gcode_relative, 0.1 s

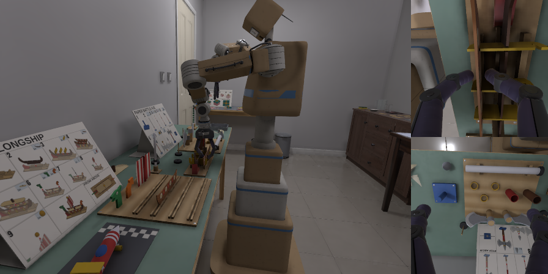R 307 -352 314, 0 0 -100, 0 100 0, 126, tips 0 -74 146, 0 74 147. L 291 125 52, -7 -2 -100, 100 0 -7, 15, tips 0 16 146, 0 -16 146. Base. Camera 113 1166 423, 17 -95 -25, -98 -18 2

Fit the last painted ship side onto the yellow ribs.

T2 G91 G1 X0.3 Y-0.2 Z5.8 A0.0 B0.0 C0.0 S15.3
